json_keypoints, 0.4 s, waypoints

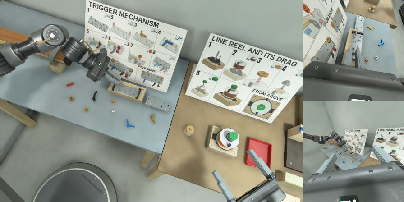R 527 -409 306, 41 91 -7, 91 -41 3, 110. L 603 100 75, 26 -72 -64, -94 -34 0, 11. Base. Camera 309 -231 843, 37 18 -91, 61 -79 9
{"right": {"points": [478.2, -518.2, 313.9, 468.1, -382.5, 303.5, 586.7, -435.6, 307.6]}, "left": {"points": [571.9, 186.9, 152.2, 588.6, 94.8, 75.5, 617.7, 105.3, 75.4]}, "base": [0.0, 0.0, 0.000]}

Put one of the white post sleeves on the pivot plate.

{"right": {"points": [478.2, -518.1, 314.2, 468.0, -382.4, 303.7, 586.6, -435.5, 307.9]}, "left": {"points": [571.6, 187.2, 142.6, 593.2, 96.8, 66.0, 612.3, 103.8, 65.9]}}
